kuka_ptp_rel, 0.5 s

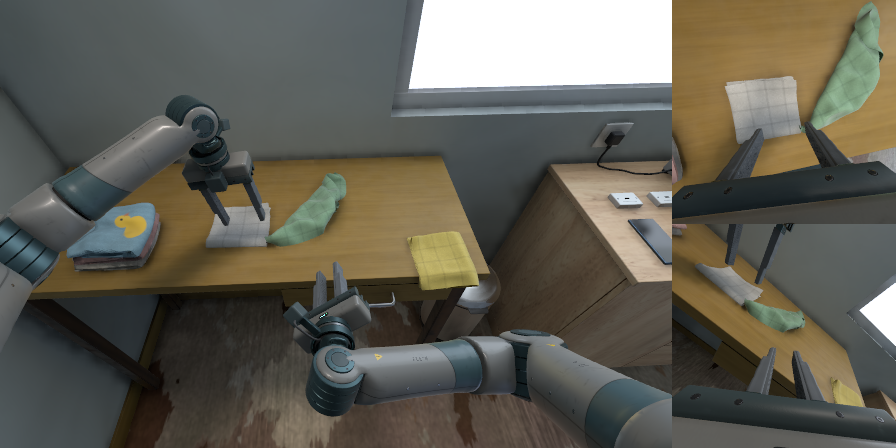R joints 32 17 -87 126 -35 -104 -135, 507 -9 900, 92 0 -40, 21 -85 49, 30. L joints 62 32 -60 88 71 -96 48, 666 188 915, 0 -13 -99, 0 -99 13, 76. Torso joints 766. Base. Head -3 49. Camera 134 -3 1488, 66 -3 -75, -5 -100 0

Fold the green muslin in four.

R: PTP_REL {A1 -2.61, A2 2.05, A3 9.93, A4 1.93, A5 5.42, A6 3.66, A7 11.91}
L: PTP_REL {A1 -0.60, A2 0.18, A3 -1.80, A4 -0.81, A5 -2.72, A6 0.01, A7 -0.66}
L: GRIP(91.2)
